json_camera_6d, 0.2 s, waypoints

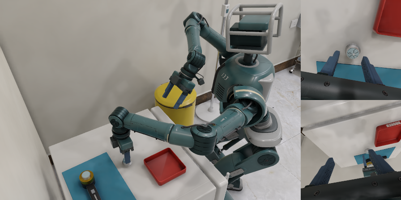R 89 3 1152, -48 82 30, 48 54 -69, 80. L -104 226 1074, 4 79 62, 43 55 -72, 52. Base. Camera 892, -3 -78 -62
{"right": {"position": [0.089, 0.003, 1.152], "rotation": [0.732, 0.188, 0.654, 0.482, 0.536, -0.693], "gripper": 0.080}, "left": {"position": [-0.104, 0.226, 1.074], "rotation": [0.904, -0.289, 0.314, 0.425, 0.548, -0.720], "gripper": 0.052}, "base": [0.000, 0.000, 0.000]}

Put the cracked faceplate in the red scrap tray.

{"right": {"position": [0.089, 0.003, 1.153], "rotation": [0.733, 0.188, 0.654, 0.481, 0.536, -0.694], "gripper": 0.080}, "left": {"position": [-0.098, 0.227, 1.071], "rotation": [0.904, -0.289, 0.314, 0.426, 0.548, -0.720], "gripper": 0.052}, "base": [0.000, 0.000, 0.000]}
